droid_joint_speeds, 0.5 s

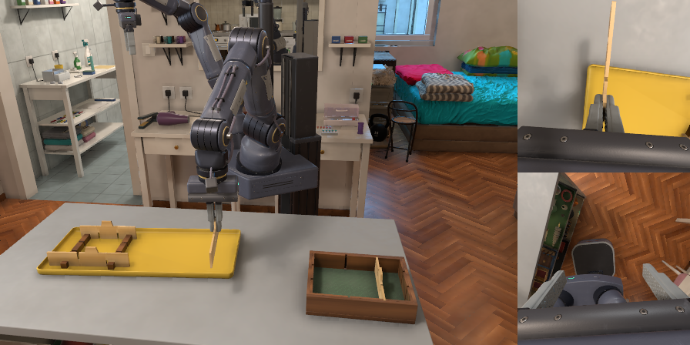R joints -23 19 11 55 -22 115 25, 420 -148 464, 0 0 -100, 0 -100 0, 110. L joints 33 22 -24 82 -3 61 16, 338 588 132, 0 0 -100, 93 -37 0, 3. Torso joints 529. Base. Camera 551 1450 634, -32 -86 -38, -93 36 -2

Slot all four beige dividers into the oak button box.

[0.00, 0.00, 0.00, 0.00, 0.00, 0.00, 0.00, 0.00, 0.65, 0.03, 0.15, -0.23, 0.11, 0.09, -1.60, 1.00, 0.000, 0.000, 0.000, 0.000]
